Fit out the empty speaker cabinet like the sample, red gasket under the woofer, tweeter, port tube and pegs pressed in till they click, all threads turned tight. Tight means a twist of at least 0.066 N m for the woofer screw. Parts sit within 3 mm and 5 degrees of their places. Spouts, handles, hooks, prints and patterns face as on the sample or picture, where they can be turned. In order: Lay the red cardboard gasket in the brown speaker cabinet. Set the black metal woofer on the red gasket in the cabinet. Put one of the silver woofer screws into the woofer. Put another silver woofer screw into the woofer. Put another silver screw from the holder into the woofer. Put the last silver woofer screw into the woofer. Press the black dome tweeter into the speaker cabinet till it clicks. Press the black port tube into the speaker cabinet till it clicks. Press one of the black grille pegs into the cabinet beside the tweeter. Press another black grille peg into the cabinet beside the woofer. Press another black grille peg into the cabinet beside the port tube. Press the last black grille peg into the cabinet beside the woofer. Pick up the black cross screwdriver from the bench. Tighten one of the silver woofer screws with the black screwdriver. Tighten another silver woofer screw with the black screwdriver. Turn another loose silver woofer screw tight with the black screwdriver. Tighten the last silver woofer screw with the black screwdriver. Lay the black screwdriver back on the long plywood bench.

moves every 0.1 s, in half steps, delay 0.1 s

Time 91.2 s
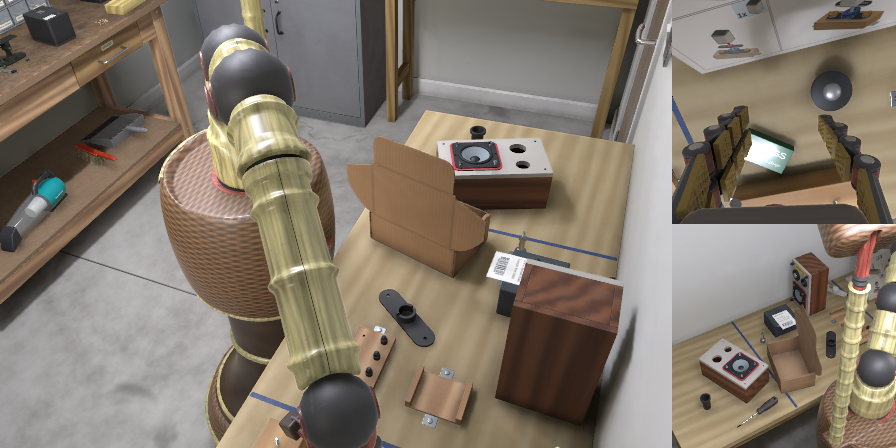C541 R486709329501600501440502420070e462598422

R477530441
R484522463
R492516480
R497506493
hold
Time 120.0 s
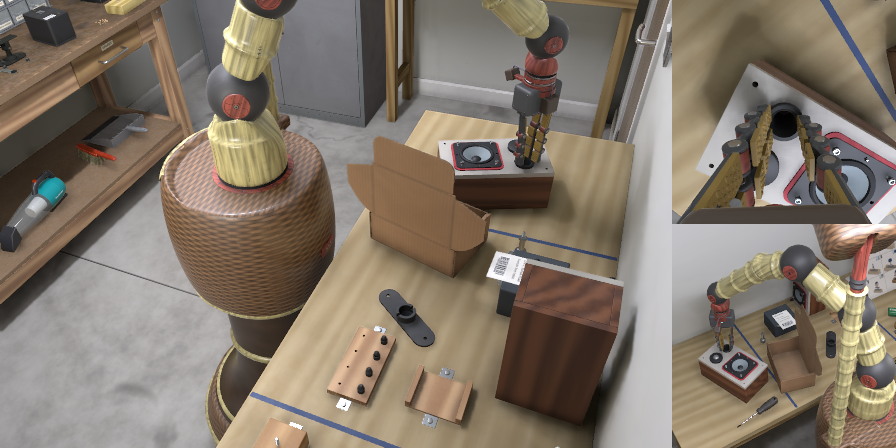C541 R594700528501600500413501450027e511567523

R496544499
R494546498
hold
R495544497500500500497
R495544497500500500508
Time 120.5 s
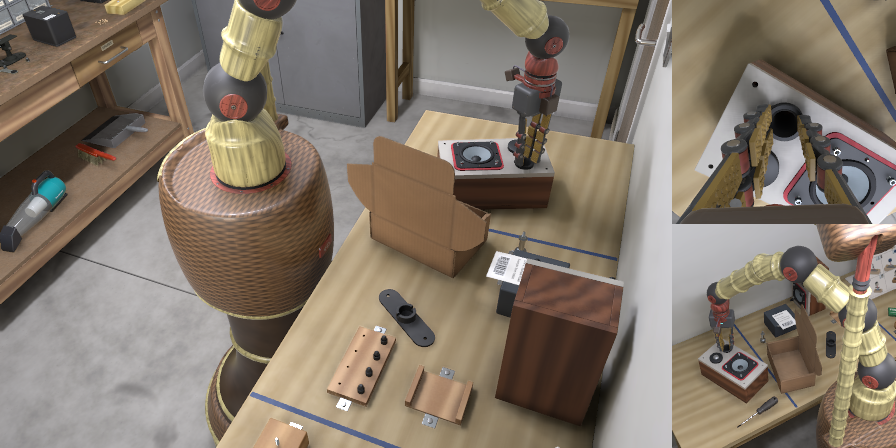C541 R594700528500600500413500450028e512568523

hold
hold
hold
hold
hold
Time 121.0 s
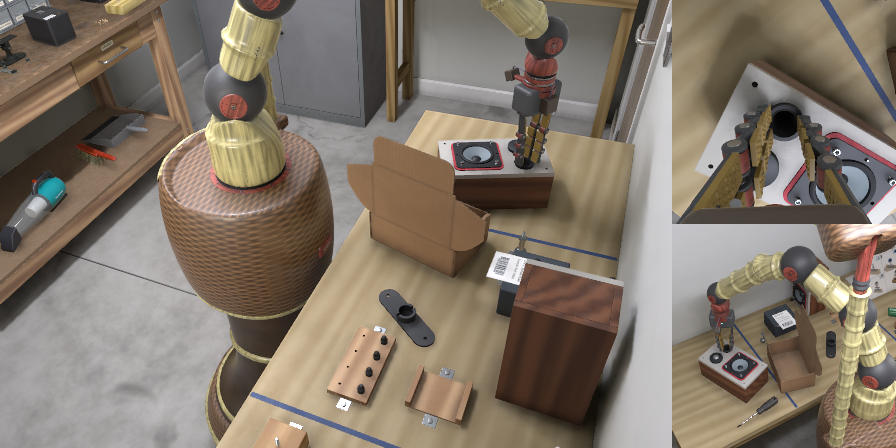C541 R594700528500600500413500450027e512568523

R497544498500500500490
hold
R497544498500500500509
hold
R497536498
R494522498
R492512497
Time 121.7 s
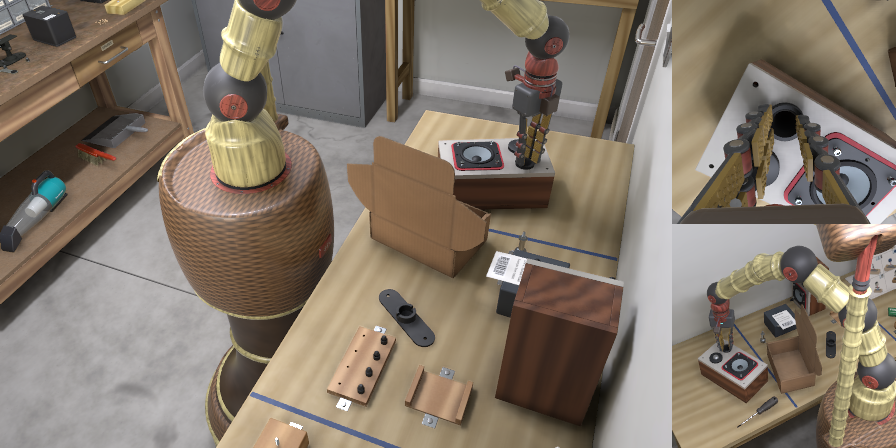C541 R594700528500600500413500450026e511567523

R492504497
R491502496
R492500497
hold
hold
